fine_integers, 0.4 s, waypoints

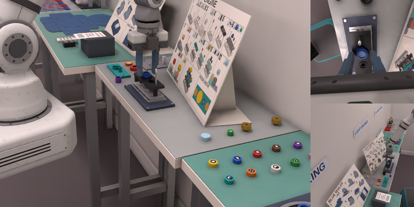R 473 34 80, 0 0 -100, 97 -26 0, 36. Base. Camera -191 -827 481, 57 70 -42, 78 -62 2
47263,3426,7952,-24864,-19121,-18,3622,0,0,0

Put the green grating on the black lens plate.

43963,-12266,9423,-22638,-21033,-845,2722,-4,0,-4
